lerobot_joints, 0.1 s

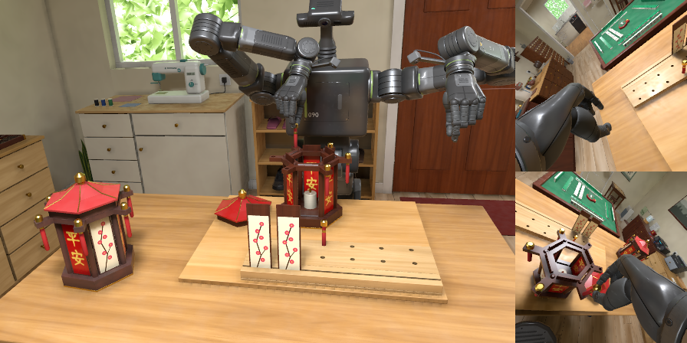R joints 138 25 -95 134 -85 97 -56, 329 -76 267, 5 -2 -100, 94 -34 5, 5, tips 15 31 124, 16 57 126, 7 45 62, -10 43 56, -22 42 51. L joints 126 66 -97 108 81 -76 43, 505 317 291, 6 -1 -100, -100 0 -6, 18, tips 15 -23 124, 15 -70 126, 6 -43 74, -10 -40 66, -22 -39 60. Torso joints 241. Base. Camera 1505 74 589, -91 -21 -37, -20 98 -6
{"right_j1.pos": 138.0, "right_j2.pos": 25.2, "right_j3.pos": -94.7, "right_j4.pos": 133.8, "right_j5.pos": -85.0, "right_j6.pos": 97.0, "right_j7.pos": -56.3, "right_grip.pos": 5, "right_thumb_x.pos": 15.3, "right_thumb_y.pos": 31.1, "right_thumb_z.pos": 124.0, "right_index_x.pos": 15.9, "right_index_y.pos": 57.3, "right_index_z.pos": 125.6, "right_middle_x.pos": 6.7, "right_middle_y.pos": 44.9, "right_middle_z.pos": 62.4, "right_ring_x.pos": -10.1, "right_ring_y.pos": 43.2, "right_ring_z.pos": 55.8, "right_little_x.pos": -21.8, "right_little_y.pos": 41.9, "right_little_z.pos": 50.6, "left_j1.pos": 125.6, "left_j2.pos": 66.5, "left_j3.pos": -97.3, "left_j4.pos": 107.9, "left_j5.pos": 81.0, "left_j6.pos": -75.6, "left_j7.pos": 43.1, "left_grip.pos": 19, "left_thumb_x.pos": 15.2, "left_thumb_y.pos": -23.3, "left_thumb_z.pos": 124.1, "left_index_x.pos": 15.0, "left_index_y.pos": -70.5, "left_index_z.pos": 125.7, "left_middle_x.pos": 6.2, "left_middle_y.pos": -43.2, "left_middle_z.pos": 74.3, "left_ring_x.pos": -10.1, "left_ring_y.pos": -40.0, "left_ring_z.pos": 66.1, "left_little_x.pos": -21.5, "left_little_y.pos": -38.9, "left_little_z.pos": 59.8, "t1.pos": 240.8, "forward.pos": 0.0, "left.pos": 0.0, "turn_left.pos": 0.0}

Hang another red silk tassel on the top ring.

{"right_j1.pos": 134.7, "right_j2.pos": 23.7, "right_j3.pos": -97.7, "right_j4.pos": 136.8, "right_j5.pos": -89.5, "right_j6.pos": 95.8, "right_j7.pos": -51.5, "right_grip.pos": 0, "right_thumb_x.pos": 16.2, "right_thumb_y.pos": 41.5, "right_thumb_z.pos": 121.2, "right_index_x.pos": 18.0, "right_index_y.pos": 47.9, "right_index_z.pos": 122.2, "right_middle_x.pos": 6.7, "right_middle_y.pos": 44.9, "right_middle_z.pos": 62.2, "right_ring_x.pos": -10.4, "right_ring_y.pos": 42.7, "right_ring_z.pos": 56.0, "right_little_x.pos": -21.2, "right_little_y.pos": 41.5, "right_little_z.pos": 51.0, "left_j1.pos": 125.6, "left_j2.pos": 66.5, "left_j3.pos": -97.3, "left_j4.pos": 107.9, "left_j5.pos": 81.0, "left_j6.pos": -75.6, "left_j7.pos": 43.1, "left_grip.pos": 19, "left_thumb_x.pos": 15.2, "left_thumb_y.pos": -23.6, "left_thumb_z.pos": 124.1, "left_index_x.pos": 14.8, "left_index_y.pos": -70.0, "left_index_z.pos": 125.6, "left_middle_x.pos": 6.3, "left_middle_y.pos": -43.5, "left_middle_z.pos": 74.0, "left_ring_x.pos": -10.1, "left_ring_y.pos": -40.0, "left_ring_z.pos": 66.1, "left_little_x.pos": -21.3, "left_little_y.pos": -39.4, "left_little_z.pos": 59.3, "t1.pos": 240.8, "forward.pos": -0.1, "left.pos": 0.1, "turn_left.pos": 0.0}
